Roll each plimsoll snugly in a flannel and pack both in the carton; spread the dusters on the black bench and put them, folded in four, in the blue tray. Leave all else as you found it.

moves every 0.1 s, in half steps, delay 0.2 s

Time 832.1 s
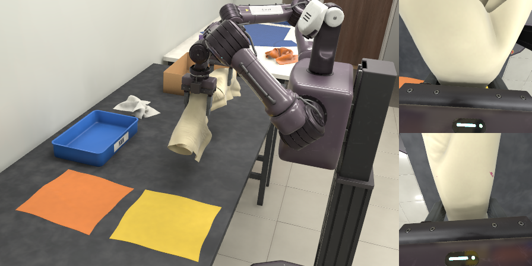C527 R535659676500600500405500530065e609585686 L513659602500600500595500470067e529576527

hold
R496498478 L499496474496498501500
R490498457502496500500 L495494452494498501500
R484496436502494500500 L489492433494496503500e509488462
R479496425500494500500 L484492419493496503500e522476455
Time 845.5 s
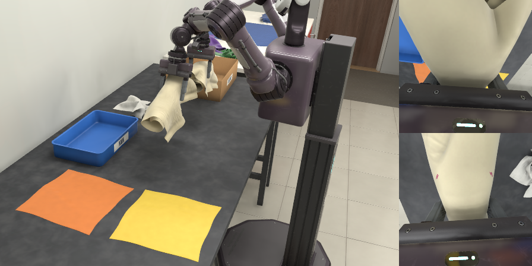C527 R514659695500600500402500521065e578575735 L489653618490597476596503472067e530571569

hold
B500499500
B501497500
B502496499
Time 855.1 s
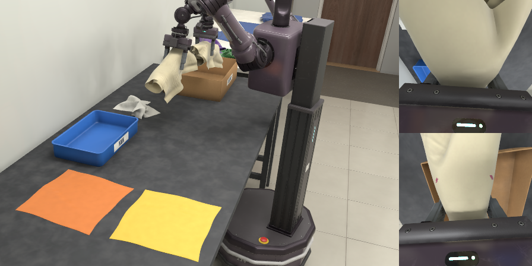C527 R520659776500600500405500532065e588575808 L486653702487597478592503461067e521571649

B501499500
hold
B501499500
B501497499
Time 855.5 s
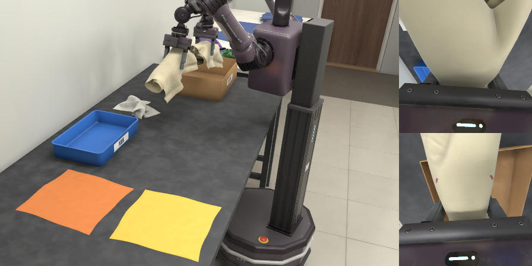C527 R520659777500600500405500532065e588575809 L486653703487597478592503461067e521571650

B502496499
B503495499
B503494498
B503493498
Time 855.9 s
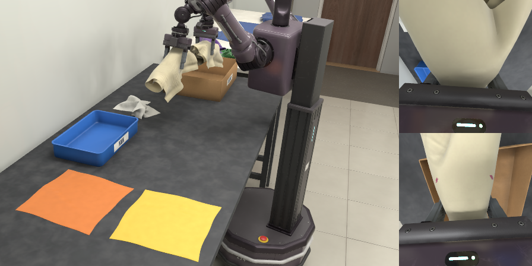C527 R520659779500600501405500532065e588575811 L486653705487597478592503461067e521571652

B504493498
B505492498
B505492498
B505491498
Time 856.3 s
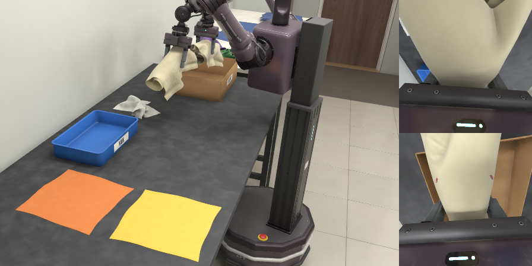C527 R521659783500600500406500533065e589575814 L486653709487597478592503460067e520571655

B505491497
B505491497
B505491497
B504491498
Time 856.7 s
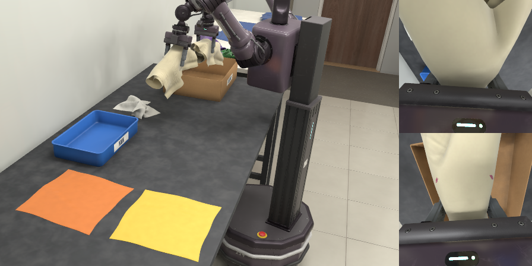C527 R521659788500600500406500534065e590575819 L486654714487597478591503459067e520571661

B504492498
B504493498
B504494498
B503494499
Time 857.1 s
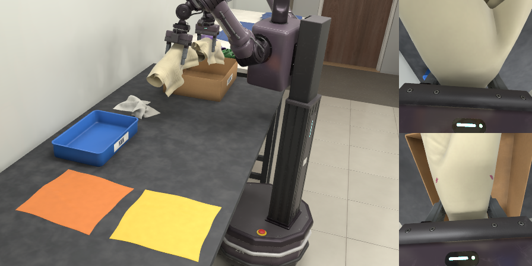C527 R522659793500600500406500534065e591575823 L486653720486597478591503459067e520571665

B503495499
B502496499
B502497499
hold
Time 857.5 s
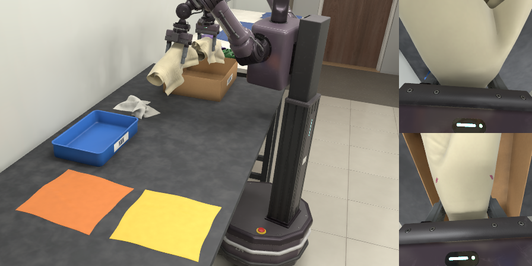C527 R523659796500600500406500535065e591575826 L486653723486597478591503458067e520571669

hold
B500499500
B501498499
B502496499
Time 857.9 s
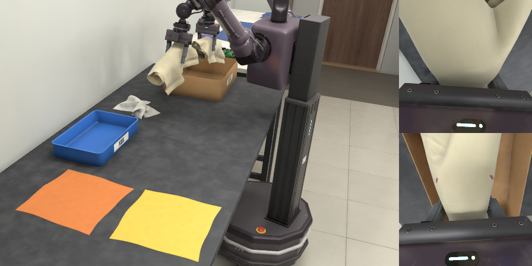C527 R523659797500600500406500535065e592575827 L486653724486597478591503458067e520571670

B503495498
B504493498
B504492498
B504492498
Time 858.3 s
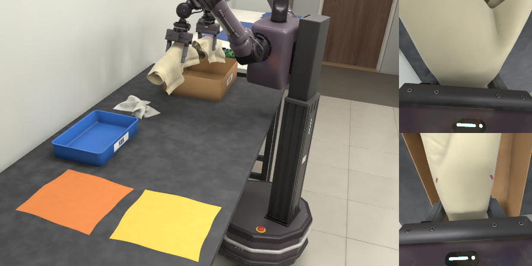C527 R523659799500600501406500535065e592575829 L486653726486597478591503458067e520571672

B505492498
B505491498
B505491498
B505492497
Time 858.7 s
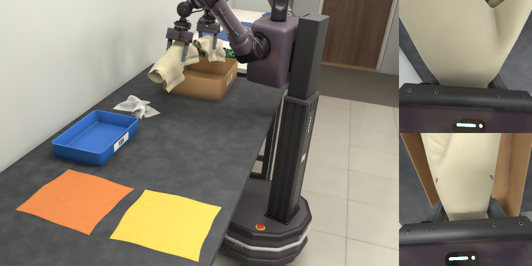C527 R524659803500600500407500536065e593575833 L487653731486597478590503457067e519571677

B504492497
B504493498
B503494499
B503495499
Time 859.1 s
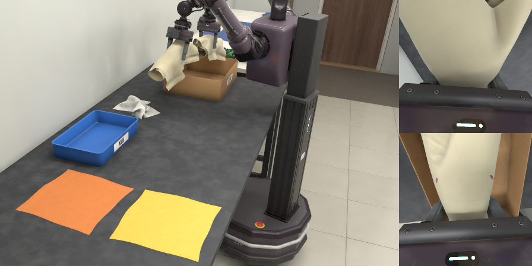C527 R525659809500600500407500537065e594575837 L487654737486597478590503457067e519571682

B502496499
hold
hold
hold
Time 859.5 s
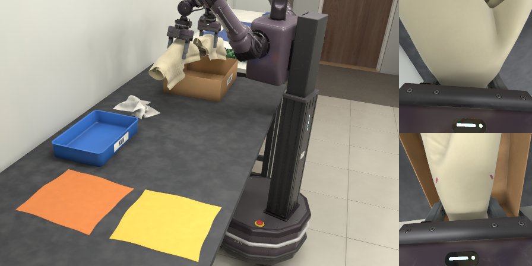C527 R525659811500600500407500537065e595575840 L487653739486597478590503456067e519571684

hold
hold
hold
hold
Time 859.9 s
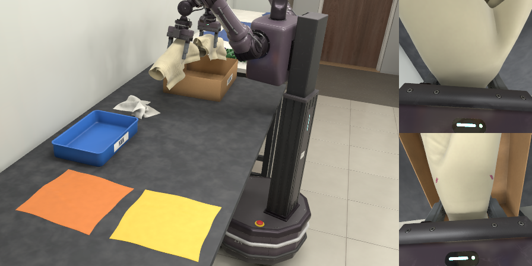C527 R525659811500600501407500537065e595575840 L487653739486597478590503456067e519571685

hold
hold
hold
R500498500
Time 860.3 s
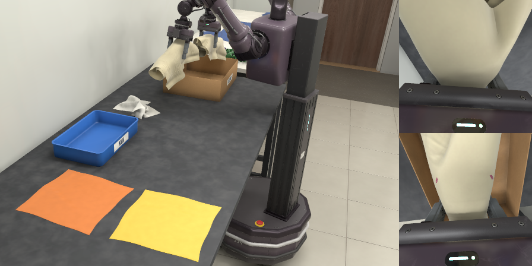C527 R525659811500600500407500537065e595575840 L487653739486597478590503456067e519571685

R482506493500498500500
R463518487500496500500
R448528482500494500500
R441536481500492500500
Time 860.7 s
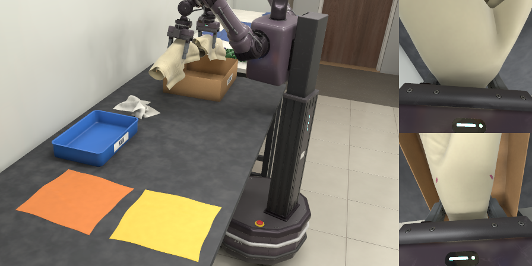C527 R522660810500600500407500536065e593575839 L487653739486597478590504456067e519571685

R450542483500494502500
R461544489500494502500
R472550493
R479556496
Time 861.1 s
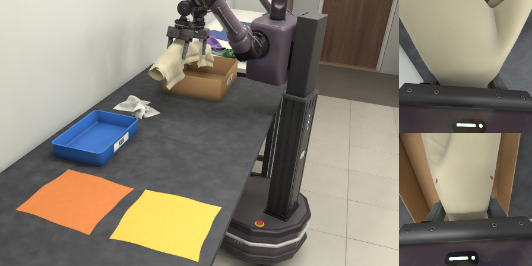C527 R511668807500600500405500532065e581580833 L487654739486597478590503456067e519571685

R485558497e468532492
R491556498e475528495
R500550498e482526501
R510542498e489522506
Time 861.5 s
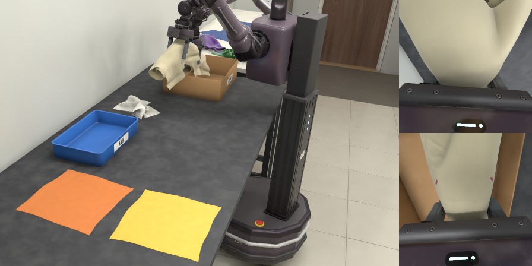C527 R505682805500600500405500530065e573586831 L487653739486597478590503456067e519571685

R520534496
R524530495
R525526493
R527524493
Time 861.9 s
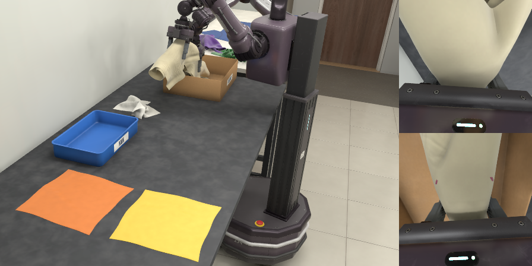C527 R507692805500600500405500530065e571591833 L487653739486597478590503456067e519571684

R529520492
R531518492
R533516492
R533516492
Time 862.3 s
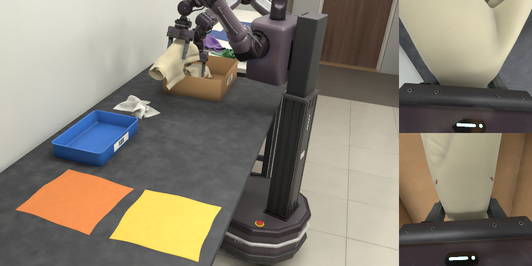C527 R512697803500600500405500530065e572593836 L487653739486597478590503456067e519571684

R533514492
R533512490
R533512490
R533512492e503500506
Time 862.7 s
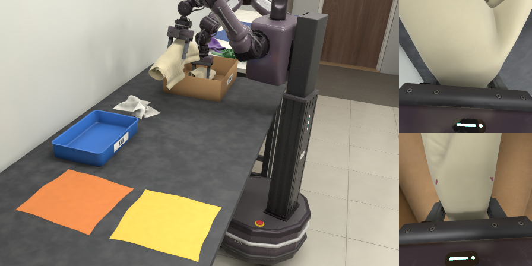C527 R519701801500600500405500530065e573595839 L487653739486597478590503456067e519571684

R531510492e503500504
R531510492e503504506
R531508492e503506506
R529506492e503504506
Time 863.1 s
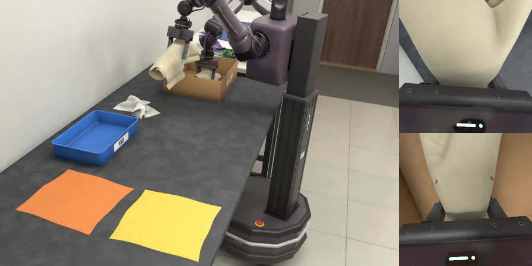C527 R525704799500600500405500530065e574595841 L487654739486597478590503456067e519570685

R527506493e501504506
R527506493e501502504
R525506493
R520504496
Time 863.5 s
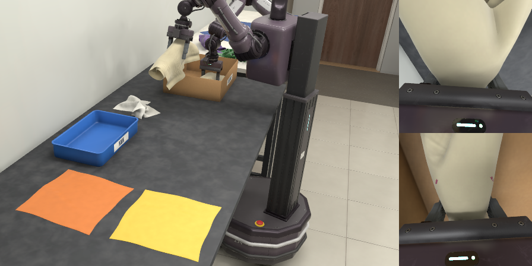C527 R531706797500600500405500530065e575596842 L487653739486597478590503456067e519571685

R512504498
R506504499
hold
hold
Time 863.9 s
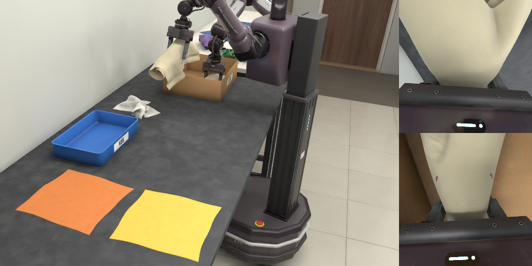C527 R534707796500600500405500530065e575596843 L487653739486597478590503456067e519571685

hold
R504498499500500500514
R504498499500500500526
hold
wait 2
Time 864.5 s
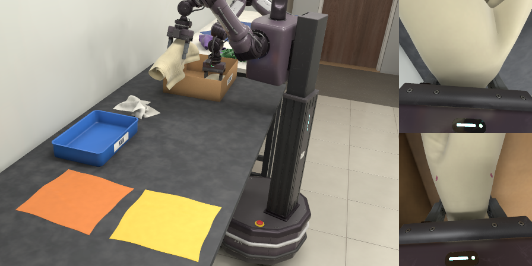C527 R534707796500600500405500530071e575596843 L487654739486597478590503456067e519571685

R502498502
R502490502
R502480502
R502470500
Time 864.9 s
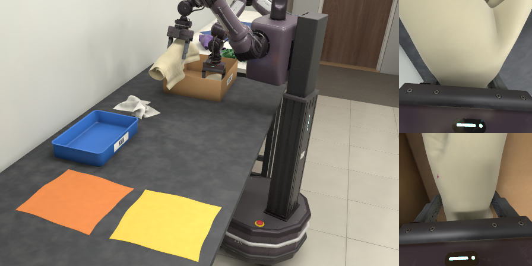C527 R534707796500600500405500530091e575596843 L487653739486597478590503456067e519571685

R502462500
R502456502
R502454502
R502452500e520474498
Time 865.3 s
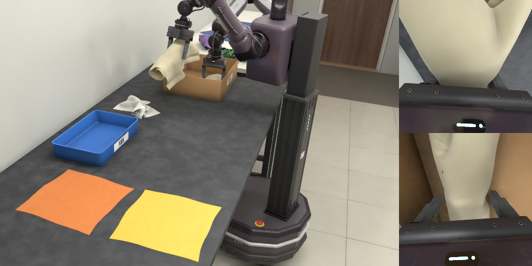C527 R534700796500600500405500530091e578593843 L487653739486597478590503456067e519571685

R504450501e522472498
R507440507e531470504
R513432514e540468509
R519436525e545472514
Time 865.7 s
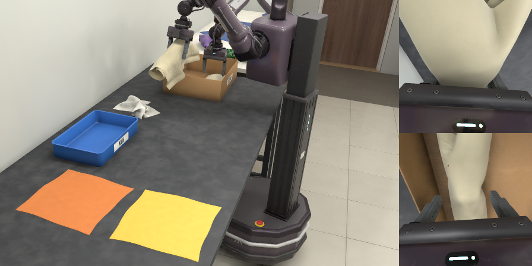C527 R534691796500600500405500530091e582587843 L487654739486597478590503456067e519571685

R524446532500502500500e548478517
R529464535500506500500
R533478536500510500500
R539486541500512500500
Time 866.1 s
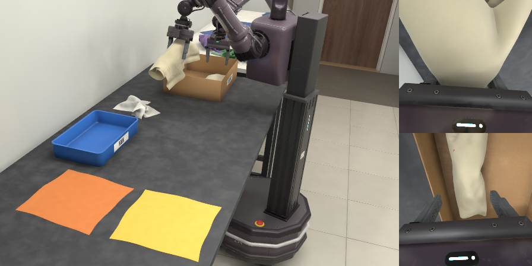C527 R538677801500600500405500531091e593581846 L487653739486597478590503456067e519571685

R546488546500512500500
R553488551500512500500
R559490554500512500500e573508529
R564492559500512500500e581512527
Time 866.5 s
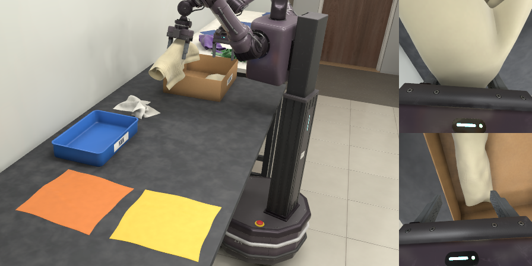C527 R547673811500600500408500539091e604582852 L487654739486597478590503456067e519571685

R569492564500514500500e587524526
R576494569502514500500e594534525
R578496568502512498500e596544524
R564498555500508498500e576542516
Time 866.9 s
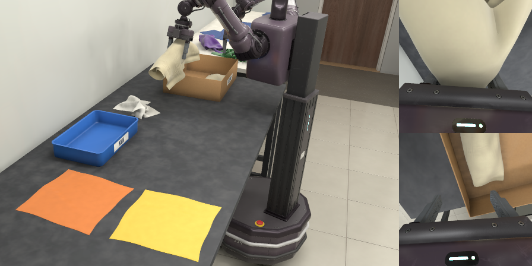C527 R561672825499600500413499549091e624585859 L487653739486597478590503456067e519571685

R546498540500506500500
R524498520
R507498505
R500498498502500498500
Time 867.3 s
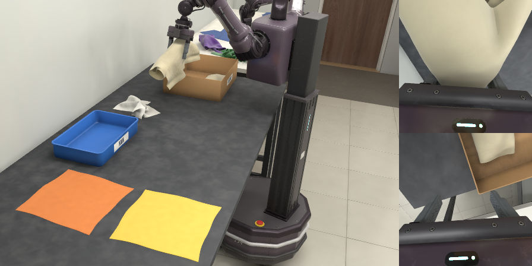C527 R574671836499600499416500554091e642595863 L488653739486597478590503456067e519571685

hold
R502500498
hold
hold
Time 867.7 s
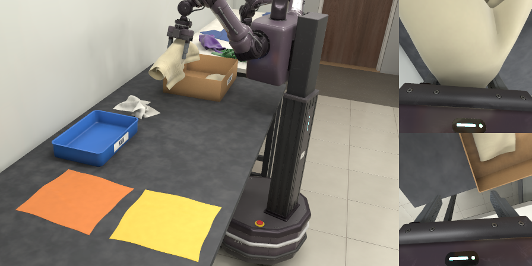C527 R574671836500600500416500554091e642595863 L487653739486597478590503456067e519571685

R502498500 B500500499
B500499497
B499499495
B499499493
B499499491
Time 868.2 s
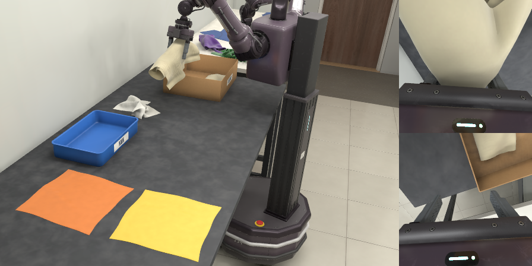C527 R574671836500600500416500554091e643595863 L487653740486597478590503456067e519571685

B498499489
B498499487
B498499486
B498498485
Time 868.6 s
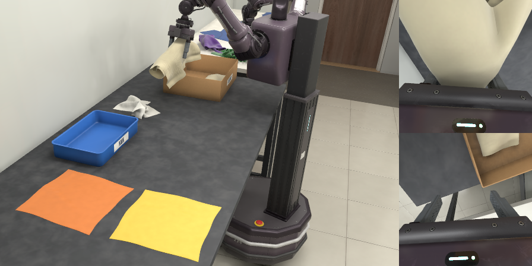C527 R578672837500600500417500556091e647595862 L488653743485597479589503454067e518571688

B498498484
B498498484
B497498483
B497498483
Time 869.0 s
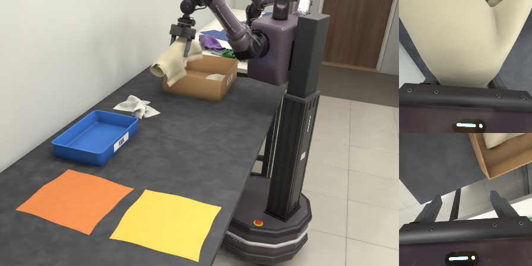C527 R583671839500600500420500560091e654595860 L490653749484597479586503450067e517571692

B497498483
B498499484
B498499485
B498499487
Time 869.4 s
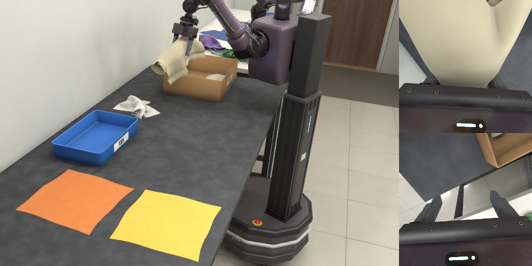C527 R590671840500600500423500564091e661595858 L492653755483597480584503445067e516571697

B498498488
B499498489
B499499491
B499500493
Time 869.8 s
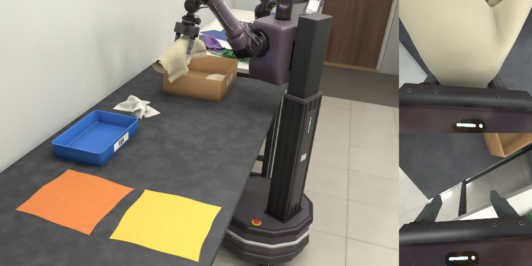C527 R595672841500600500426500567091e667595856 L493653760482597481581503442067e515571701

B499500495
hold
hold
hold
